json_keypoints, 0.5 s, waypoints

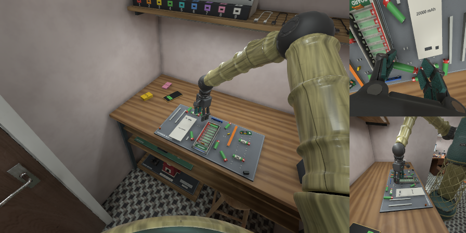R 871 -227 96, 0 0 -100, 91 41 0, 64. Base. Camera 133 -7 796, 72 -5 -69, -7 -100 0
{"arm": {"points": [870.5, -226.9, 216.3, 832.9, -244.3, 96.1, 909.3, -209.8, 96.4]}, "base": [0.0, 0.0, 0.000]}

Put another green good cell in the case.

{"arm": {"points": [808.0, -279.7, 208.5, 785.7, -308.4, 88.5, 829.3, -250.3, 88.5]}}
